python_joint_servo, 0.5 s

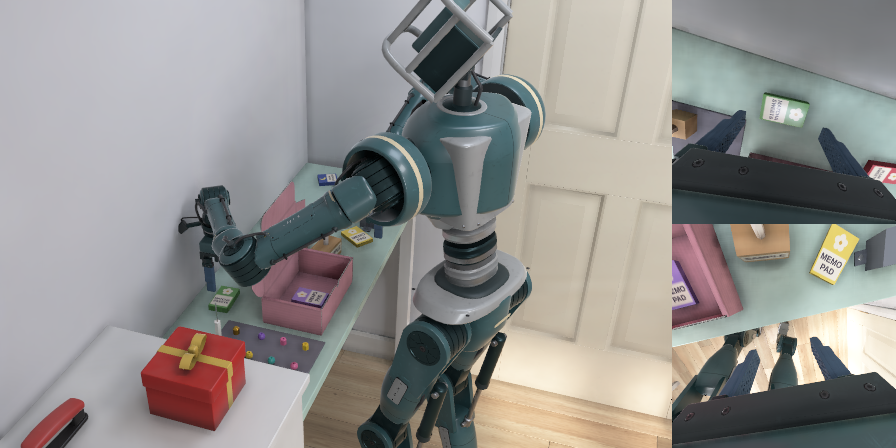R joints 88 28 -116 126 71 -70 79, 290 -81 135, 0 0 -100, 40 -92 0, 71. L joints 45 44 -54 84 59 -88 58, 487 299 86, -1 1 -100, 46 -89 -1, 102. Torso joints 478. Base. Camera -817 1281 1222, 58 -62 -53, -73 -68 0
right.servo_j([1.533, 0.483, -2.029, 2.206, 1.248, -1.217, 1.376])
right.gripper.move(0.071)
left.servo_j([0.780, 0.776, -0.945, 1.474, 1.035, -1.539, 1.007])
left.gripper.move(0.102)
torso.move(0.478)
base.move(0.000, 0.000, 0.000)

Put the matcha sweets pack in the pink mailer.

right.servo_j([1.533, 0.483, -2.028, 2.206, 1.248, -1.218, 1.377])
left.servo_j([0.730, 0.727, -0.967, 1.379, 0.988, -1.443, 0.975])
